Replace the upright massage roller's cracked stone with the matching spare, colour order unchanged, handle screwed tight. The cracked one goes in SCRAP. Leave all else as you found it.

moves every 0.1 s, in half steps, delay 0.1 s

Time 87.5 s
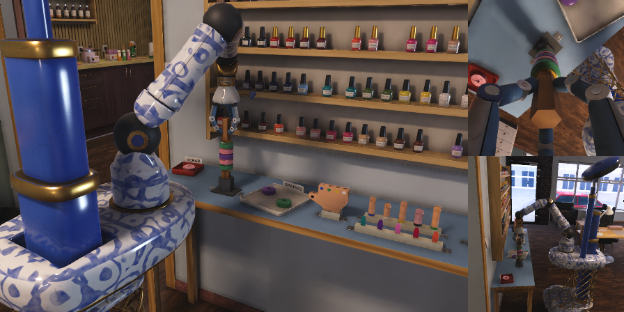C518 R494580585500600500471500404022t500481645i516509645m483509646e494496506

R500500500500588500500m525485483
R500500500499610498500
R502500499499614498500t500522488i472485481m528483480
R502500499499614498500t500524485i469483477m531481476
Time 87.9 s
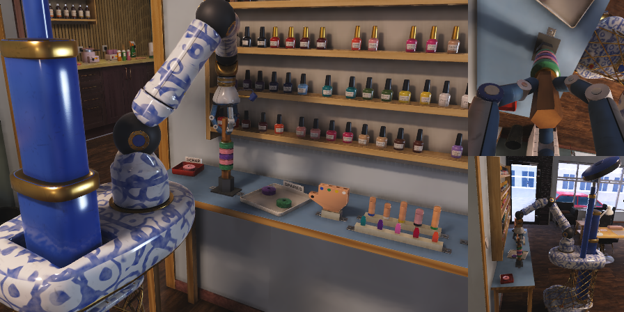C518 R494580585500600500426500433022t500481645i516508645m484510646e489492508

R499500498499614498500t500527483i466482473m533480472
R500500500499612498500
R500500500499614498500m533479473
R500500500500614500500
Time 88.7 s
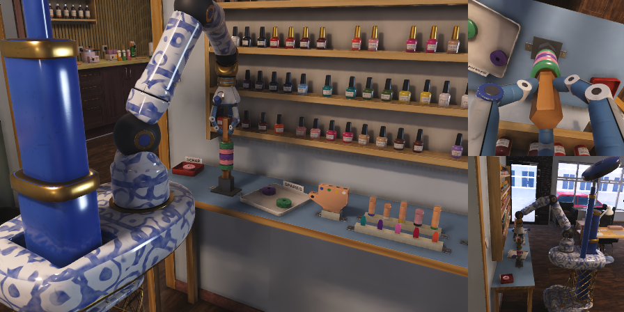C518 R494581585500600500441500581021t500482645i516509645m484510645e476487512

R500500500499614498500
R502500499499614498500
R501500497499614498500
R500500500499614498500
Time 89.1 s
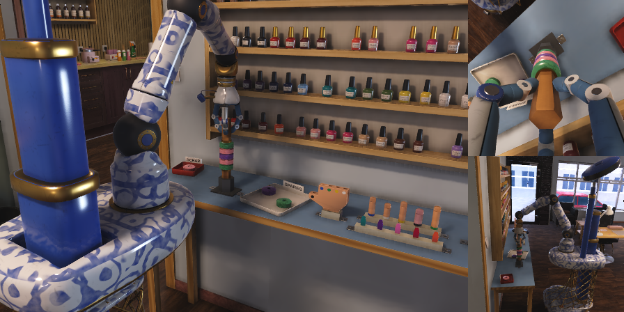C518 R494581585500600500520500598021t500482645i516509645m484510645e472486514

R500500500499612498500
R500500500499612498500
R500500500499614498500
R500500500499614498500
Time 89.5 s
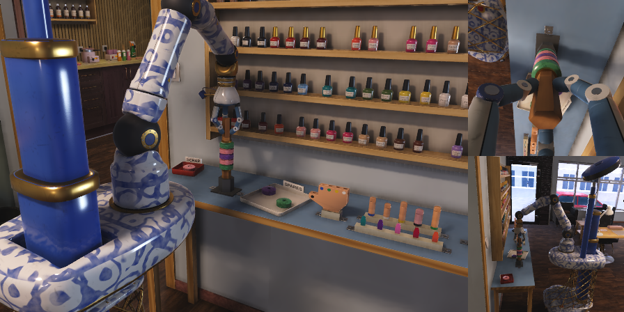C518 R494581585500600500586500551021t500482645i516509645m484510645e467485516

R500500500499614498500e490498502
R502500499501614497500
R502500499499614498500
R499500498500612500500
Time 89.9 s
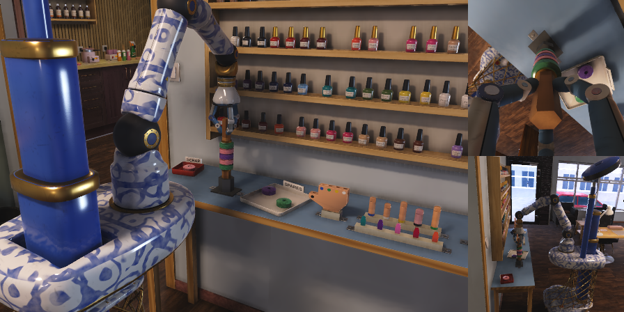C518 R494581585500600500595500470021t500482645i516509645m484509645e465485517

R500500500499614498500
R499498498499614498500
R500500500499614498500i467482474m532478473
R500500500499614498500
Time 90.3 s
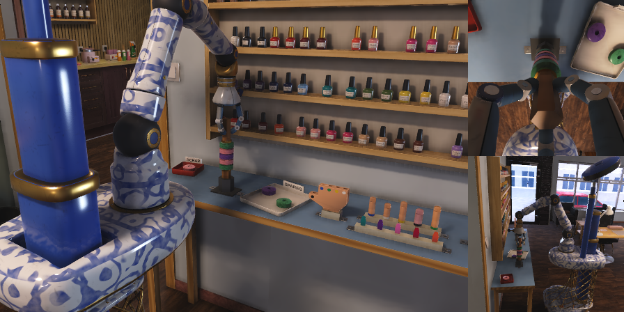C518 R494581585500600500532500405021t500482645i516509645m484509645e461484519

R500498500500606500500
R500498500500566500500
R499498498500524500500
Rt500524485i469484477m530480476
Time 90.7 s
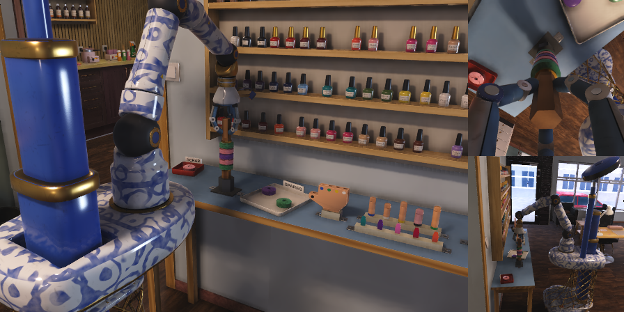C518 R494581585500600500473500404021t500482645i516509645m484509645e459484520

R502498499t500519490i475487484m524483483
Rt500514493i481490490m518487489
Rt500505498i493497497m507495497
R500500500500498500500t500500499i501500500m500501500
R500500500500496500500t500499500m500501500
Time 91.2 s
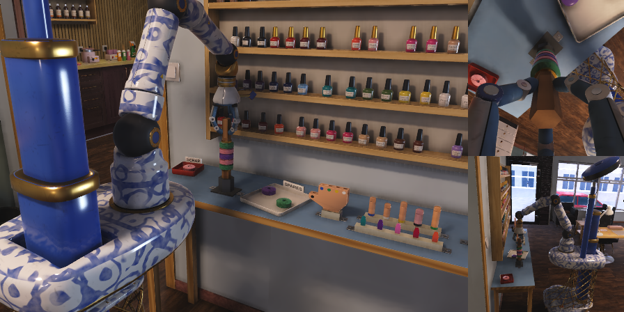C518 R494581585500600500472500404022t500481645i516509646m483509646e459484520

R500500500500492500500t500499500i501501500m499501500
R500500500500476500500t500499500i501501500
R500500500500454500500t500495500i506503500m495503500
R500500500500424500500t500491500i507504500m493504499
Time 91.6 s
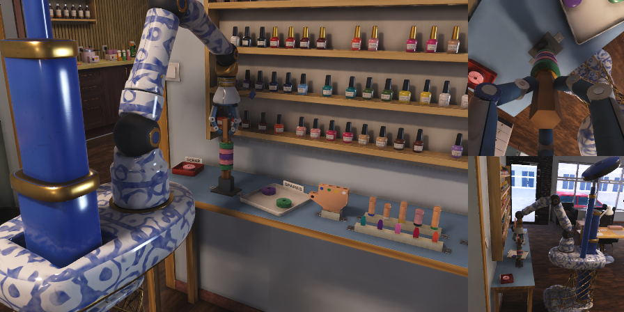C518 R494581585500600500480500402027t500479645i518510646m481511646e459484520

R500500500500402500500t500493501m494504500
R499498498500394500500t500497501
R499498498501392502500i502501501m499501501e519500489
R500500500501390502500
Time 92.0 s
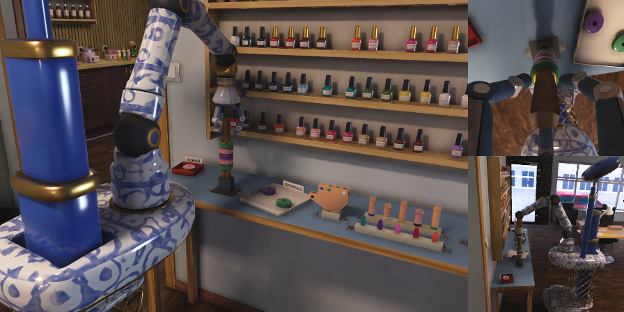C518 R494581585500600500544500410042t500471646i524514646m474515646e461484519

R502500499501390502500
R500500500500392500500t500499500
R500498500500392500500
R500498500498392501500
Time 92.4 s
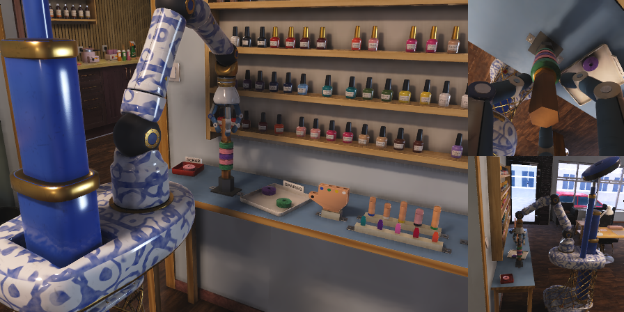C518 R494581585500600500595500470043t500471646i526515647m474515647e465484517

R500500500499390503500
R500500500501390502500
R500498500501390502500
R500498500500390500500
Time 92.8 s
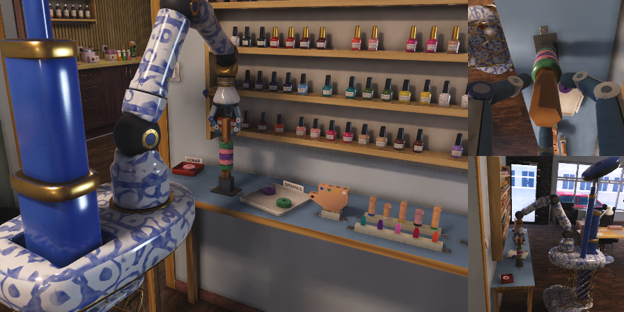C518 R494581585500600500583500556044t500470646i526514647m474515647e468485515

R501500502500392500500e522504490
R500500500501392502500
R500500500499390503500
R498500501500390500500
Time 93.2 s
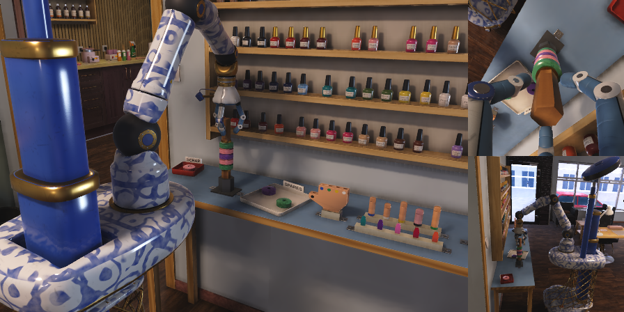C518 R494581585500600500526500596044t500470646i526514647m474515647e471486514

R500498500500390500500
R501498497501390502500
R500500500499392503500
R500500500500392500500
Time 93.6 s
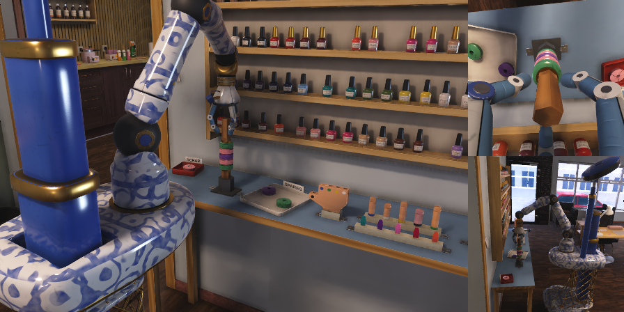C518 R494580585500600500448500585044t500470646i526514647m474515647e475486512

R498500501500390500500e528510490
R500500500501390502500
R501500502501390502500
R500498500500392500500
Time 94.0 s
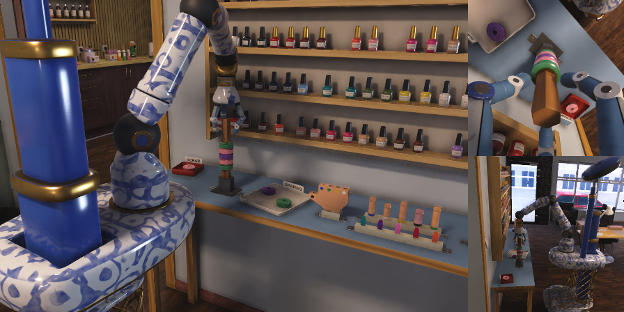C518 R494580585500600500402500522044t500470646i526514647m474515647e481489510

R500498500500392500500
R500500500501390502500
R500500500501390502500
R499500498500392500500
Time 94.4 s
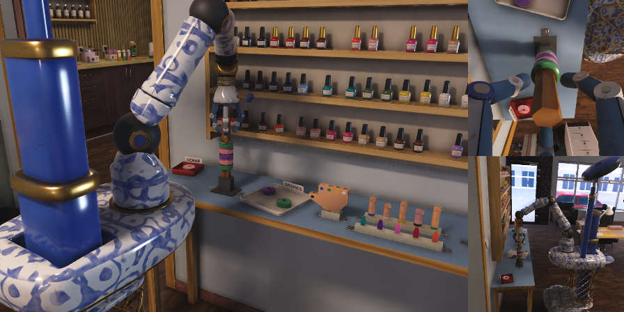C518 R494580585500600500417500445044t500470646i526514647m474515647e487491508

R499500498500398500500
R500500500500436500500e526518495
R500500500500476500500
hold
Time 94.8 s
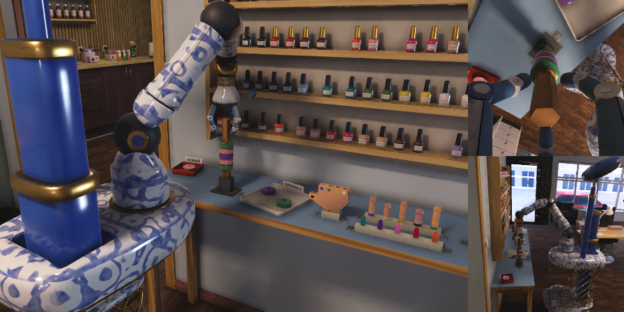C518 R494580585500600500470500405044t500470646i526514647m474515647e493495506

hold
Rt500502500i497499500m503498500
Rt500508500i492496500m508496500
R501500502t500512500i489494500m511494500
Rt500512500i489494500m511494500
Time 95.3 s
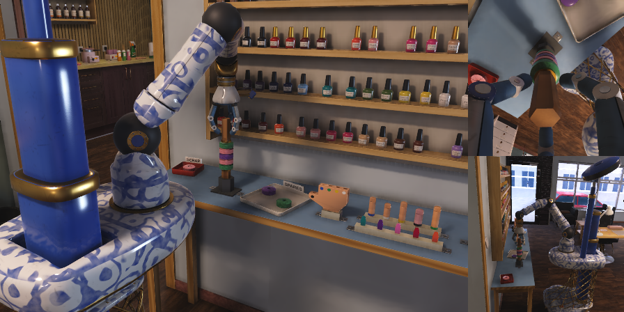C518 R494580585500600500471500404038t500473646i523513647m477513647e494495506

Rt500503499i495497498m505497498
Rt500510494i485491490m515491490
R500500500t500518489i476486482m525485482
Rt500520489i475486482m526485482
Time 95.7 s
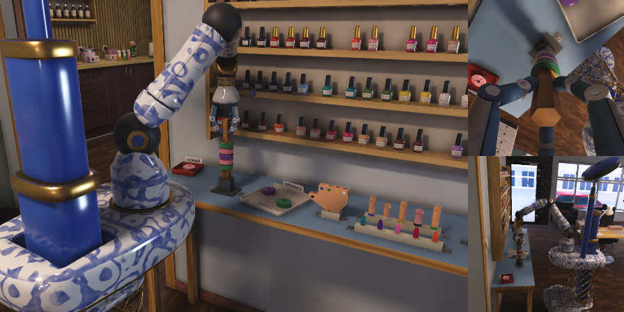C518 R494580585500600500471500404023t500480646i516509647m483510647e494496506

hold
Ri476487484
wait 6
R500496500500508500500
R500498500500546500500
R500498500500588500500
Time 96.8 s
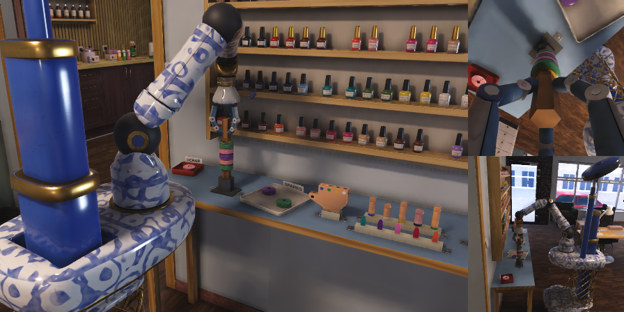C518 R494581585500600500469500405022t500481645i516509646m484510646e493496506

R500500500499610498500t500520489i474486482m527483481
R500500500499614498500t500523486i471484478m530481477
R500500500499614498500t500526485i468482475m532480474
R500500500500614500500t500527484i466482473m534479472
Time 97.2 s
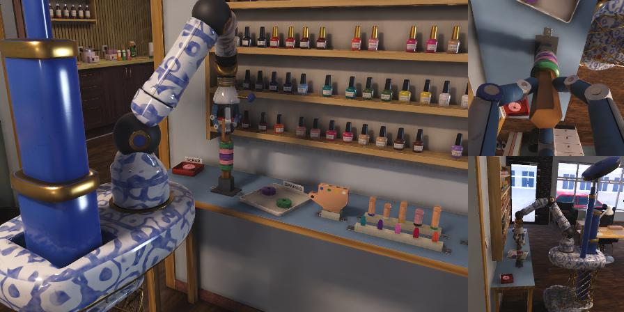C518 R494581585500600500414500449021t500481645i516509646m484510646e487491509

R500500500500614500500
R500500500499614498500
R500500500499614498500
R502500499499612498500
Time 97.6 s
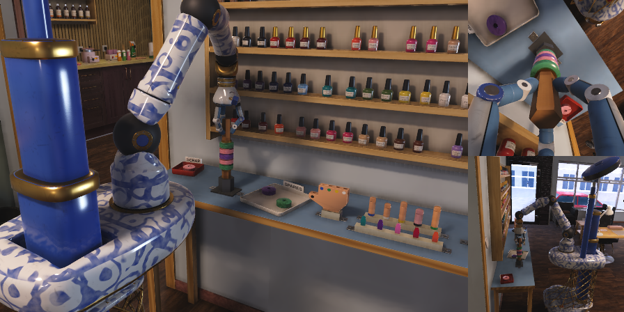C518 R494581585500600500405500531021t500482645i516509645m484510646e480488511

R502498499499614498500
R500498500499614498500e483494506
R500500500499614498500
R502500499499614498500
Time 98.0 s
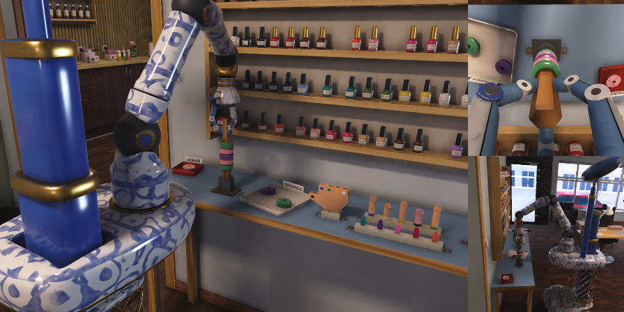C518 R494581585500600500459500591021t500482645i516509645m484510646e475487513

R500498500499614498500
R500498500501614497500
R500498500501614497500
R500498500500614500500
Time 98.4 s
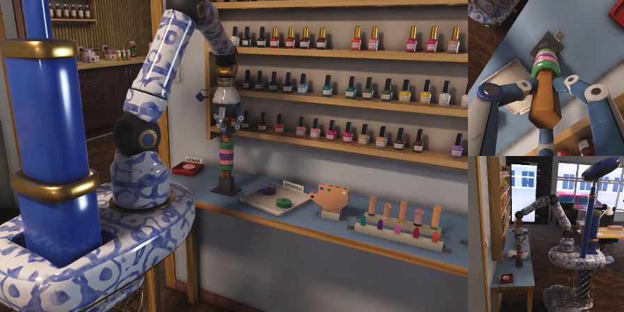C518 R494581585500600500540500592021t500482645i515509645m484510646e470485515

R502498499500612500500
R502498499499612498500
R500498500499614498500
R500498500499614498500
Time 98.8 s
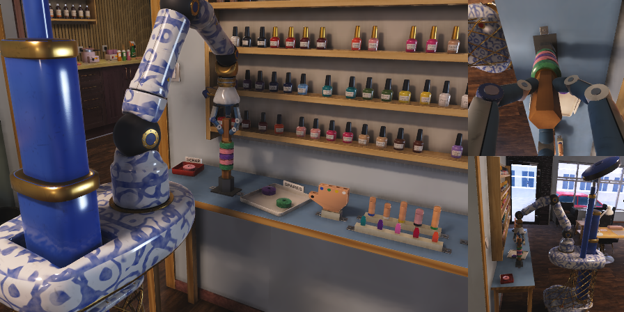C518 R494581585500600500595500532021t500482645i515509645m484510646e467485516

R499498498499614498500
R499498498499614498500
R500498500499612498500e493500503
R500498500499612498500
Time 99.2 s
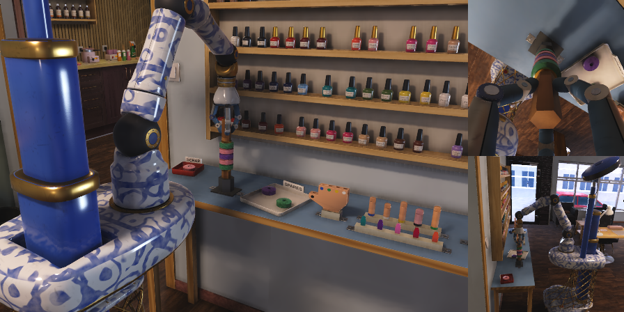C518 R494581585500600500587500450021t500482645i515509645m484510646e463485518

R502498499499614498500
R500498500499614498500
R500498500501614497500
R499498498501606497500
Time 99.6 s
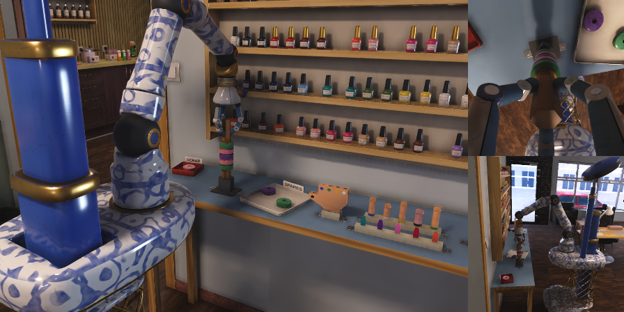C518 R494581585500600500521500402021t500482645i515509645m484510646e461485519

R499498498500566500500m533478472
R500498500500524500500
R500498500500504500500t500524485i469483476m531479475
R500498500t500519490i475487484m525483483
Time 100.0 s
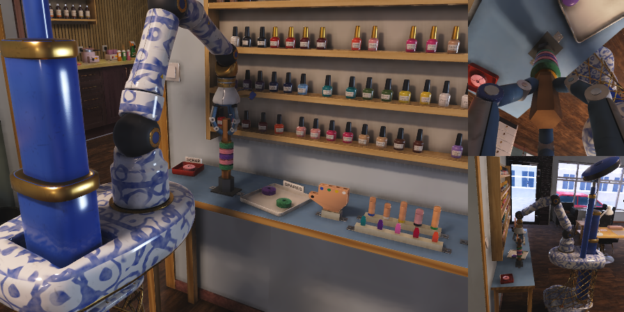C518 R494581585500600500471500404021t500482645i515509645m484510646e459485520

Ri476487484m524483483
hold
Rt500519490
hold
R500496500
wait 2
Rt500510496i487493494m513491493
R500498500500498500500t500501500i499500500m501500500
R500498500500496500500t500499500i501500500m499500500
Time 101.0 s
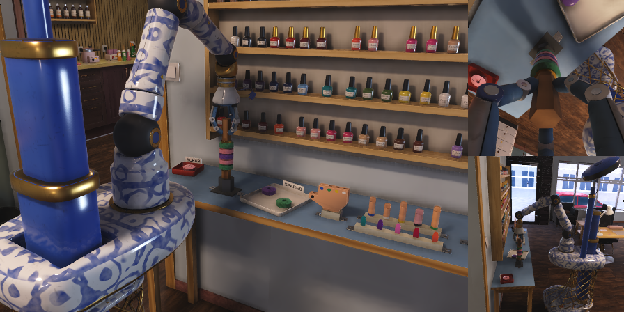C518 R494581585500600500471500404022t500481645i516509646m483509646e459485520

R500498500500492500500t500499499i501501499m499500499
R502498499500476500500t500498499i501500499m499500499
R502500499500454500500t500498500i502501500m499501500
R500500500500426500500t500493501i508504500m494504500
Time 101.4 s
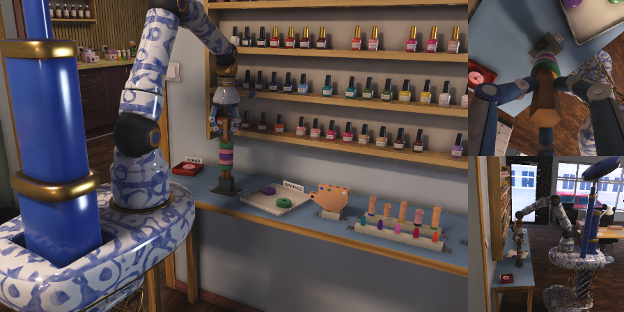C518 R494581585500600500480500402027t500479645i518510646m480511646e459484520

R500500500498402501500i507504501m493505500
R499498498499392503500t500495501
R500500500501390502500m498501500
R500500500501392502500t500498500i501501500
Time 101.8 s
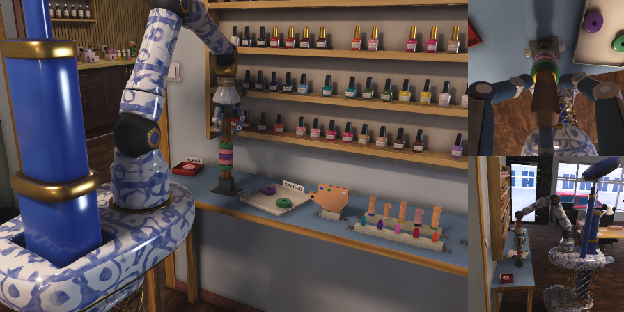C518 R494581585500600500544500410041t500472646i524514646m474515646e461485519

R500500500501392502500t500499500
R502498499500390500500
R502498499500390500500e519502489
R500500500501390502500
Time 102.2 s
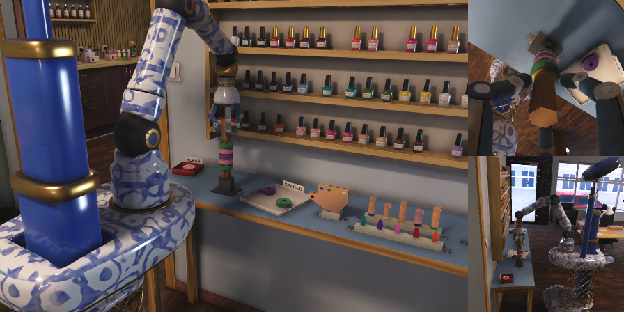C518 R494581585500600500595500470043t500471646i525515646m474515646e464485517

R500500500501392502500
R500498500500392500500
R500498500498390501500
R500500500499390503500
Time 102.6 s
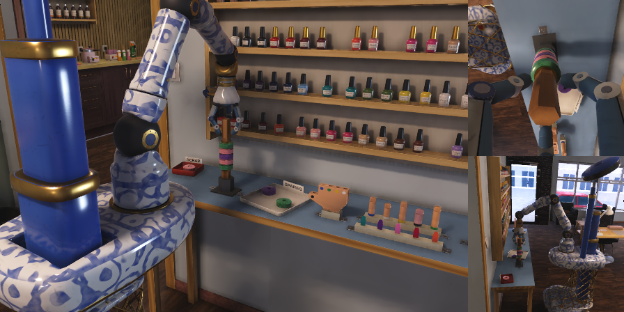C518 R494581585500600500588499548043t500471646i525515646m474515646e467485515

R500500500501390502500
R500500500501392502500
R500500500500392500500
R500500500500390500500
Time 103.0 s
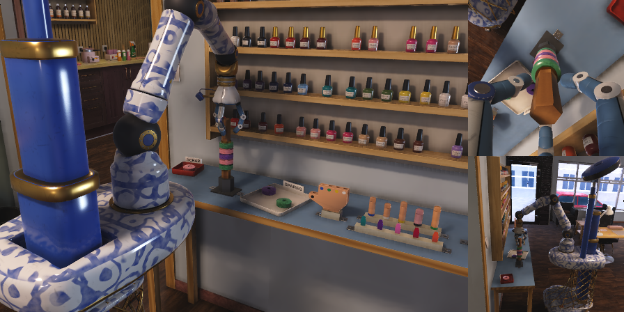C518 R494580585500600500527500596043t500471646i525515646m474515646e471486514

R499498498500390500500e524506489
R500498500499390503500
R502500499499390503500
R500500500501392502500
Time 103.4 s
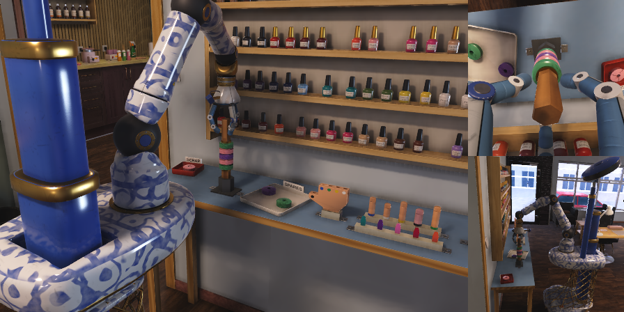C518 R494580585500600500448500586043t500471646i525515646m474515646e475487512

R498498501500392500500
R500500500500390500500
R500500500500390500500
R500500500501392502500
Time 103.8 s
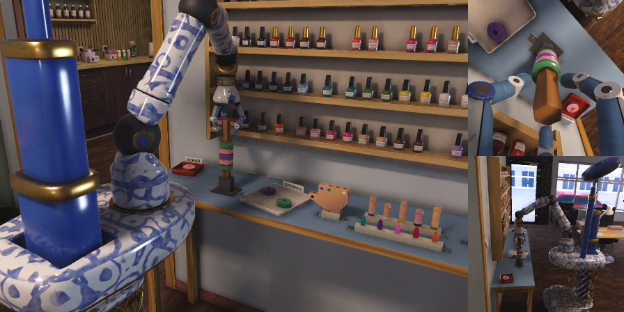C518 R494580585500600500402500522043t500471646i525515646m474515646e480488510

R500500500501392502500e535514489
R500500500500390500500
R500498500500390500500
R500498500501392502500
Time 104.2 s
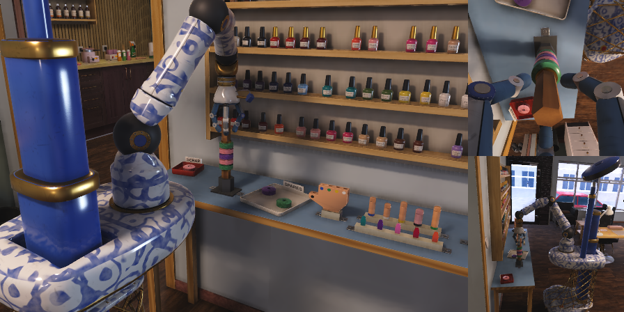C518 R494580585500600500417500444043t500471646i525515646m474515646e486491508

R502500499501400502500
R500500500500436500500
R500500500500476500500
R498500501500496500500
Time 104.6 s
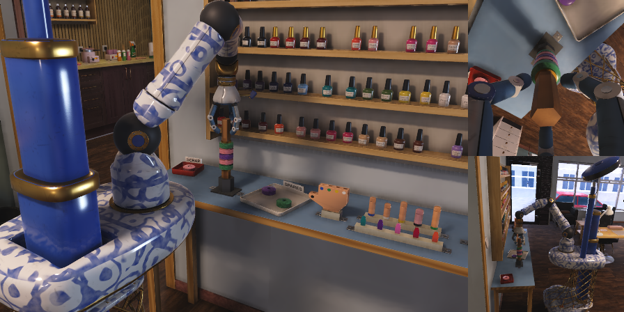C518 R494580585500600500469500405043t500471646i525515646m474515646e492495507

R500500500
hold
hold
Rt500505500i496497500m504498500
Rt500511500i491494500m509495500
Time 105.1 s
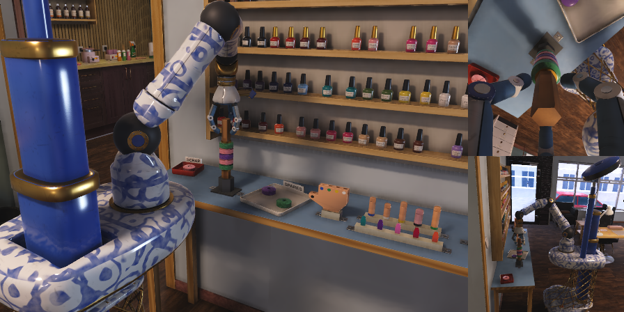C518 R494580585500600500471500404043t500471646i525515646m474515646e492495507

Rt500512500i490494500m510495500
Rt500510500i490495500m510495500
Rt500499500i495497500m499500500
Rt500511494i486492492m514492492
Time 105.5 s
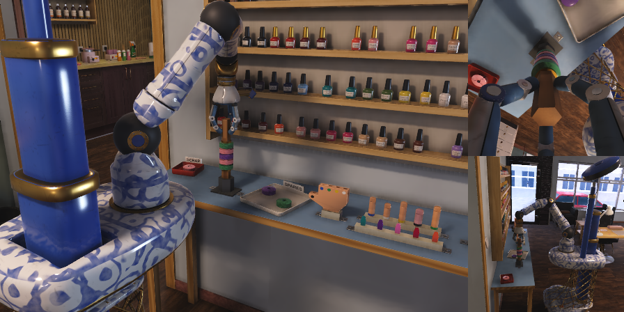C518 R494580585500600500471500404025t500481647i517510647m481511647e492495507

Rt500522487i473484480m528484481
Rt500525486i472484478m530483479
R500498500500524500500t500521488i475485482m527485482
R500500500500566500500
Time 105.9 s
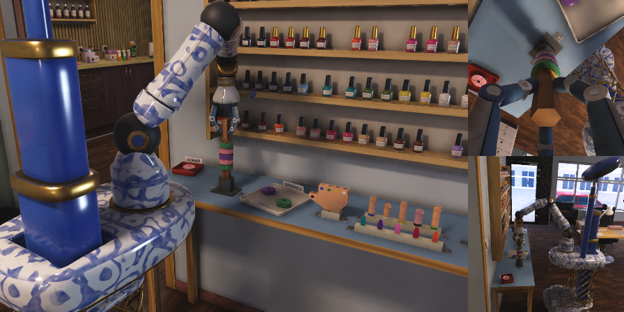C518 R494580585500600500471500404022t500482646i515509646m482510646e492495507

R499500498500596500500t500521489
R499502498499606498500t500522488i473485480m528483481
R500502500499608498500t500525486i469483477m531481478e472486510
R500502500499608498500t500527483i467482473m533479474
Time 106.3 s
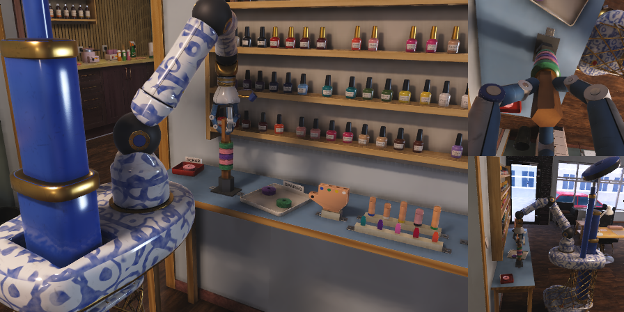C518 R494580585500600500422500438021t500482646i516509646m483510646e487491508

R500502500500608500500t500529482i465481471m535479472
R500500500500606500500
R501500502499598498500t500528482m534479472
R501500502499582498500
